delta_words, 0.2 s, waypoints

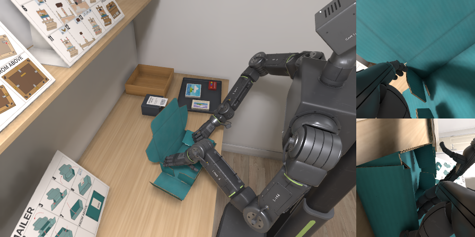R 108 896 803, -61 76 20, -38 -6 -92, 32, tips 14 16 105, 16 65 106, 3 56 105, -11 52 102, -23 55 92. L 24 875 609, 5 100 -2, 93 -6 -37, 81, tips 13 32 89, 17 -110 90, 4 -111 91, -11 -111 88, -26 -105 70. Base. Camera 1763, 1 69 73, 100 -1 0

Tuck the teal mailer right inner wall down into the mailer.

R down 3 tipaway 0 close 15t500507499i501492499m500500500r500500500l500501500 L down 12t500500500m500500500r500500500l500500500
